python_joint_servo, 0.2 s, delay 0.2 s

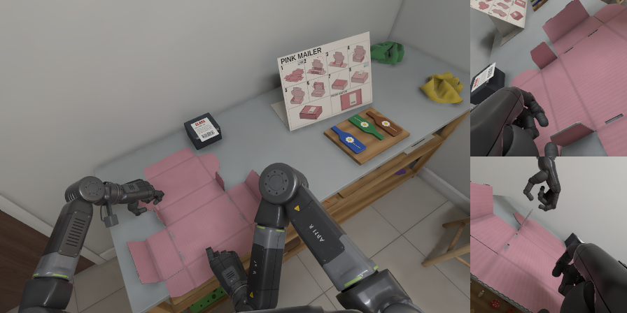R joints 107 5 -125 138 21 -115 136, 404 -21 779, 50 1 -87, 87 3 50, 29, tips 16 17 107, 16 77 107, 6 44 74, -10 40 66, -21 39 59. L joints 103 21 -89 50 120 -70 -58, 658 82 835, 0 0 -100, -13 99 0, 11, tips 17 -28 106, 17 -66 108, 6 -43 74, -10 -40 66, -21 -39 60. Torso joints 153. Base. Camera 164 -11 1561, 56 -26 -78, -51 -86 -8
right.servo_j([1.872, 0.094, -2.181, 2.414, 0.367, -1.999, 2.371])
right.gripper.move(0.029)
right.move_thumb(0.016, 0.017, 0.107)
right.move_index(0.016, 0.077, 0.107)
right.move_middle(0.006, 0.044, 0.074)
right.move_ring(-0.010, 0.040, 0.066)
right.move_little(-0.021, 0.039, 0.059)
left.servo_j([1.793, 0.360, -1.547, 0.880, 2.096, -1.219, -1.015])
left.gripper.move(0.011)
left.move_thumb(0.017, -0.028, 0.106)
left.move_index(0.017, -0.066, 0.108)
left.move_middle(0.006, -0.043, 0.074)
left.move_ring(-0.010, -0.040, 0.066)
left.move_little(-0.021, -0.039, 0.060)
torso.move(0.153)
base.move(0.000, 0.000, 0.000)

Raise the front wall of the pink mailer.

right.servo_j([1.870, 0.097, -2.186, 2.414, 0.361, -1.997, 2.372])
right.move_thumb(0.016, 0.016, 0.106)
right.move_index(0.015, 0.077, 0.107)
right.move_little(-0.021, 0.039, 0.060)
left.servo_j([1.735, 0.354, -1.542, 0.882, 2.070, -1.176, -1.034])
left.gripper.move(0.003)
left.move_thumb(0.017, -0.033, 0.106)
left.move_index(0.019, -0.058, 0.108)
left.move_middle(0.005, -0.044, 0.074)
left.move_ring(-0.011, -0.040, 0.066)
left.move_little(-0.021, -0.038, 0.060)
